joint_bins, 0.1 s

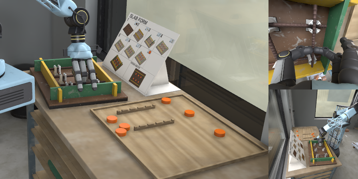R joints -61 66 -52 99 47 55 105, 647 225 849, -12 -25 -96, -41 -87 28, 0, tips 0 -13 156, 30 95 176, 0 10 159, -30 99 175. Torso joints 570. Camera -492 -1059 1556, 70 60 -39, 67 -74 6

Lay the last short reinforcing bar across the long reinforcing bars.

128 129 128 128 129 128 127 0 128 128 128 128 128 128 128 128 128 128 128 128 128
